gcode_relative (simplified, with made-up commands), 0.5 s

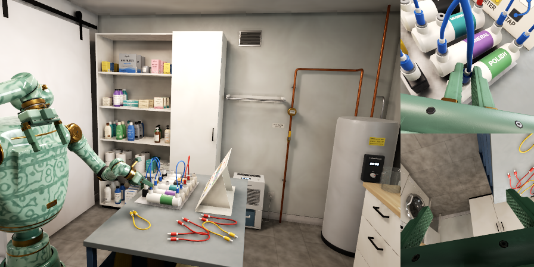R 368 -217 436, 42 -1 -91, 0 100 0, 110. L 493 322 111, 60 56 -58, 69 -73 0, 13. Base. Camera 1036 -932 642, -21 96 -17, 97 22 4

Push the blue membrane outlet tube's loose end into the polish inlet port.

T2 G91 G1 X-0.2 Y-0.2 Z-5.2 A0.0 B0.0 C0.0 S0.5
